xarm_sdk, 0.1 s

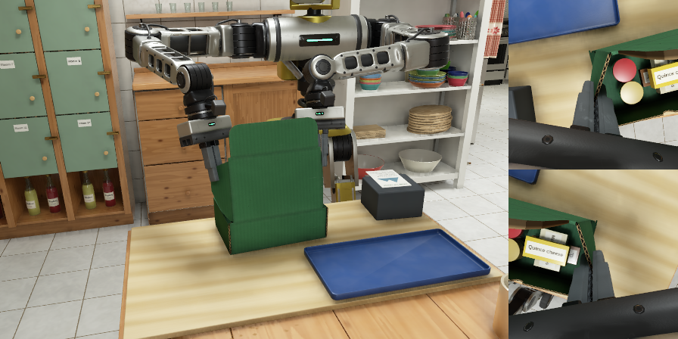R 507 -325 959, 31 15 -94, 61 -79 7, 2. L 463 -83 958, 34 -4 -94, -28 -96 -7, 2. Base. Camera 1385 -342 1302, -93 11 -36, 12 99 -3
right.set_servo_cartesian([506.6, -325.0, 958.7, 175.6, -19.7, 38.9])
right.set_gripper_position(16)
left.set_servo_cartesian([462.8, -82.5, 957.6, -176.0, -19.7, -17.9])
left.set_gripper_position(16)
base.move(0.0, 0.0, 0.0)

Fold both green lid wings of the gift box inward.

right.set_servo_cartesian([498.8, -319.6, 955.6, 176.3, -23.1, 29.4])
right.set_gripper_position(2)
left.set_servo_cartesian([457.2, -90.0, 954.6, -176.6, -22.5, -8.7])
left.set_gripper_position(0)
base.move(0.1, -0.1, 0.0)
